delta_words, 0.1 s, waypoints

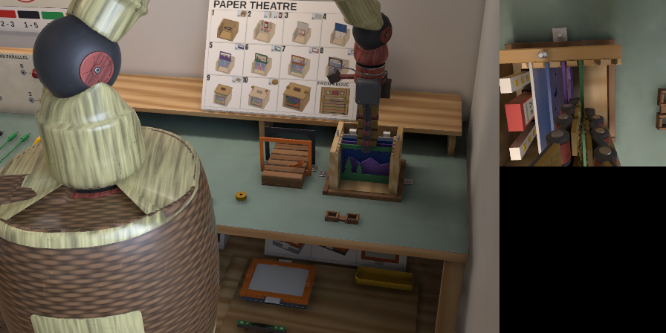R 233 792 1365, 0 100 0, -25 0 -97, 1. Base. Camera 1708, -3 52 85, 100 5 0

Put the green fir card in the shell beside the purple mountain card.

R up 7 away 1 tipaway 0 open 10 B500500500
